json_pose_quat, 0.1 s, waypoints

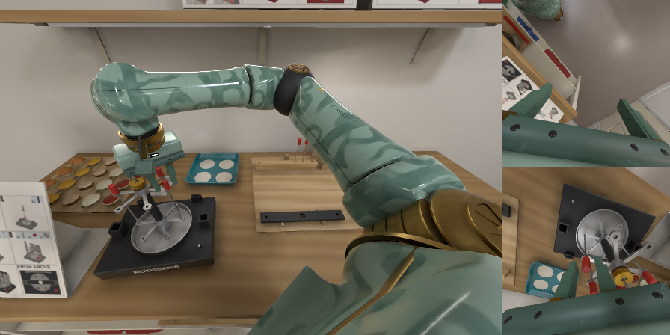R 472 -82 1141, 13 0 -99, 5 100 0, 29. L 450 601 1245, 0 0 -100, -1 100 0, 110. Base. Head -40 40. Camera 117 -55 1428, 59 -50 -64, -65 -76 0
{"right": {"position": [0.472, -0.082, 1.141], "rotation": [0.067, 0.025, 0.997, 0.001], "gripper": 0.029}, "left": {"position": [0.450, 0.601, 1.245], "rotation": [0.001, 0.004, -1.000, -0.002], "gripper": 0.110}, "base": [0.000, 0.000, 0.000], "head": [-0.701, 0.693]}

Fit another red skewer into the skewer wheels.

{"right": {"position": [0.465, -0.087, 1.169], "rotation": [0.072, 0.027, 0.997, -0.002]}, "left": {"rotation": [0.000, 0.000, -1.000, 0.000]}, "head": [-0.712, 0.692]}
